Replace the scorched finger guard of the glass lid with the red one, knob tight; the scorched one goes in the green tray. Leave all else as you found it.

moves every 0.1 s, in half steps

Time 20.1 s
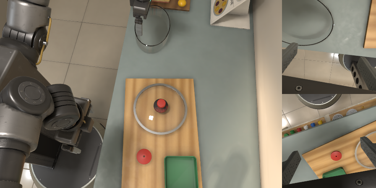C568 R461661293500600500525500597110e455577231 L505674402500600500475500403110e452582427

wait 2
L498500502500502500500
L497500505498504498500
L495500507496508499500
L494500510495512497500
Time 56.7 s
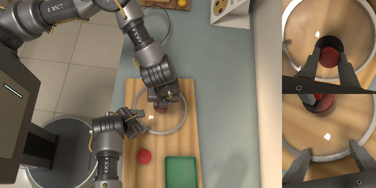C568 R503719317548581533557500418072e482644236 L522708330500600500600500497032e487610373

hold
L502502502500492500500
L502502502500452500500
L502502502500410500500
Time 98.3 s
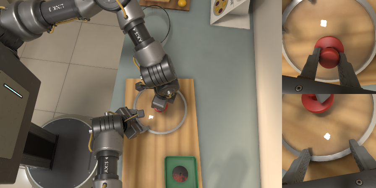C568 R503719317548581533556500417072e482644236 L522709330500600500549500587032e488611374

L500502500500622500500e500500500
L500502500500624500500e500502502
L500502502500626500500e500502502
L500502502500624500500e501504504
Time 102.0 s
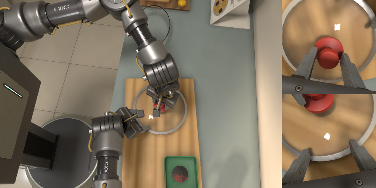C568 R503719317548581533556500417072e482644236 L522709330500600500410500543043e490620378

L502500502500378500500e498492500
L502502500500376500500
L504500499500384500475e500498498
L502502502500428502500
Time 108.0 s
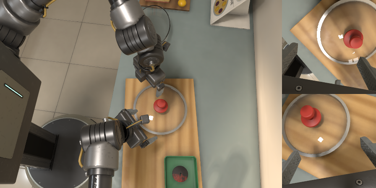C568 R506697306547582533557500418110e481627224 L509685342500600500561500421110e475590389

hold
hold
hold
hold
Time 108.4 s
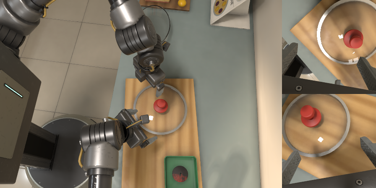C568 R506697306547582533557500418110e481627224 L509685342500600500561500421110e475590389

done
